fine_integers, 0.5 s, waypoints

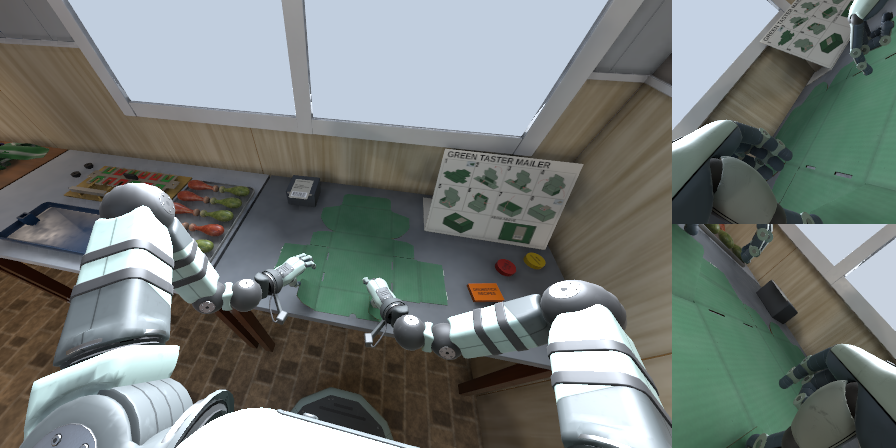R 447 -15 37, 35 21 -91, 78 47 41, 32, tips 10 9 104, 12 70 105, 5 37 62, -8 34 56. L 445 176 76, 38 -20 -90, -79 43 -43, 51, tips 9 -6 104, 18 -70 106, 4 -70 105, -10 -70 102. Base. Camera 129 18 699, 64 13 -76, 21 -98 0
44653,-1501,3703,14151,25106,5324,3202,1011,860,10434,1224,6980,10511,530,3665,6214,-834,3366,5558,44470,17553,7597,-14626,24599,-5485,5143,929,-585,10437,1760,-6996,10555,352,-6978,10533,-1040,-7046,10216,0,0,0

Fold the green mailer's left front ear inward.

44676,-1472,3351,14148,25095,5392,3614,1472,428,10430,1220,6975,10513,529,3663,6204,-838,3361,5508,44411,21501,5454,-14681,24595,-5581,4813,1346,-901,10458,1759,-7015,10556,350,-6986,10531,-1043,-7029,10215,-2,8,-2
